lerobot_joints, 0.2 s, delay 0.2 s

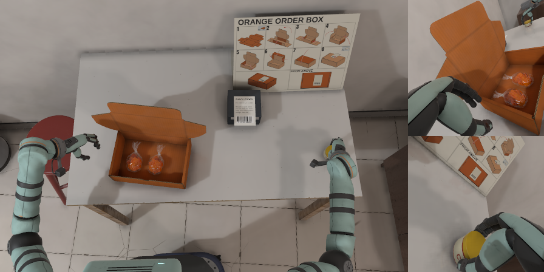R joints 17 57 2 76 60 -62 36, 521 -585 28, 6 -3 -100, 91 -40 7, 43, tips 13 11 104, 18 66 105, 3 68 105. L joints 36 39 1 101 103 -106 26, 518 230 157, -10 -25 -96, -78 62 -8, 33, tips 13 -17 104, 18 -62 106, 4 -62 105. Torso joints 228. Base. Camera 130 -152 1326, 34 1 -94, -4 -100 -3
{"right_j1.pos": 17.3, "right_j2.pos": 57.2, "right_j3.pos": 2.3, "right_j4.pos": 75.6, "right_j5.pos": 59.6, "right_j6.pos": -62.0, "right_j7.pos": 36.4, "right_grip.pos": 53, "right_thumb_x.pos": 13.0, "right_thumb_y.pos": 11.4, "right_thumb_z.pos": 104.3, "right_index_x.pos": 17.8, "right_index_y.pos": 66.4, "right_index_z.pos": 104.8, "right_middle_x.pos": 3.3, "right_middle_y.pos": 67.7, "right_middle_z.pos": 105.2, "left_j1.pos": 35.9, "left_j2.pos": 38.8, "left_j3.pos": 0.7, "left_j4.pos": 101.4, "left_j5.pos": 102.9, "left_j6.pos": -105.9, "left_j7.pos": 26.2, "left_grip.pos": 41, "left_thumb_x.pos": 12.8, "left_thumb_y.pos": -16.8, "left_thumb_z.pos": 104.1, "left_index_x.pos": 18.2, "left_index_y.pos": -62.3, "left_index_z.pos": 105.6, "left_middle_x.pos": 3.8, "left_middle_y.pos": -62.4, "left_middle_z.pos": 105.0, "t1.pos": 227.5, "forward.pos": 0.0, "left.pos": 0.0, "turn_left.pos": 0.0}

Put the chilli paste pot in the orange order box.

{"right_j1.pos": 17.0, "right_j2.pos": 59.4, "right_j3.pos": 3.5, "right_j4.pos": 79.0, "right_j5.pos": 61.9, "right_j6.pos": -66.0, "right_j7.pos": 39.1, "right_grip.pos": 35, "right_thumb_x.pos": 13.8, "right_thumb_y.pos": 22.4, "right_thumb_z.pos": 102.5, "right_index_x.pos": 17.6, "right_index_y.pos": 60.9, "right_index_z.pos": 104.2, "right_middle_x.pos": 3.4, "right_middle_y.pos": 62.6, "right_middle_z.pos": 104.3, "left_j1.pos": 35.8, "left_j2.pos": 38.9, "left_j3.pos": 0.8, "left_j4.pos": 101.5, "left_j5.pos": 103.0, "left_j6.pos": -105.9, "left_j7.pos": 26.2, "left_grip.pos": 41, "left_thumb_x.pos": 12.6, "left_thumb_y.pos": -17.0, "left_thumb_z.pos": 104.1, "left_index_x.pos": 18.2, "left_index_y.pos": -62.3, "left_index_z.pos": 105.5, "left_middle_x.pos": 3.8, "left_middle_y.pos": -62.7, "left_middle_z.pos": 105.5, "t1.pos": 227.6, "forward.pos": 0.1, "left.pos": -0.1, "turn_left.pos": 0.0}
